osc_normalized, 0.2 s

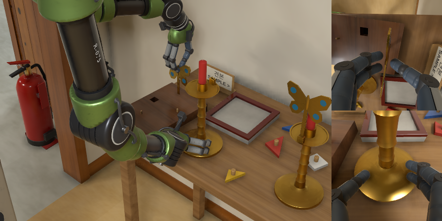R 536 -84 791, 84 2 -55, 9 -99 9, 61, tips 0 -38 145, 12 40 147, -12 41 147. L 676 119 901, -10 0 -99, 99 -2 -10, 12, tips 0 14 145, 12 -15 146, -12 -14 146. Base. Camera -368 -902 1823, 55 58 -60, 71 -70 -2

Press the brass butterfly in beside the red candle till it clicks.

[0.000, 0.000, 0.000, 0.000, 0.000, 0.000, 0.01, 0.000, 0.000, 0.000, 0.000, 0.000, 0.000, 0.000, 0.000, 0.000, -0.006, 0.001, -0.055, 0.000, 0.004, -0.012, 0.92, 0.000, -0.024, -0.001, 0.000, 0.023, 0.001, 0.000, 0.017, -0.002, 0.000, 0.000, 0.000]
